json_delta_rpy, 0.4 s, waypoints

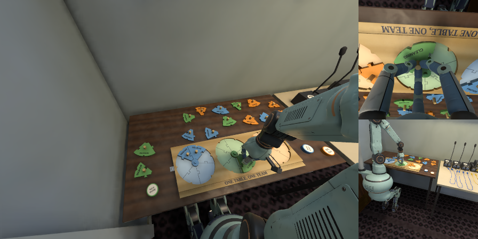R 212 -157 831, 0 0 -100, 46 89 0, 7, tips 0 -13 146, 10 6 146, -9 5 146. Base. Head -13 50. Camera 65 193 1367, 63 -14 -76, -22 -98 0

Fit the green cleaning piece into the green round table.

{"arm": {"position": {"x": 0.1, "y": 0.9, "z": -2.0}, "rotation": {"roll": 0.1, "pitch": 0.5, "yaw": -0.5}, "grip": 0.00, "thumb": {"thumb_x": 0.0, "thumb_y": 15.5, "thumb_z": -8.6}, "index": {"index_x": -19.0, "index_y": -13.0, "index_z": -13.0}, "middle": {"middle_x": 19.0, "middle_y": -10.0, "middle_z": -13.0}}}
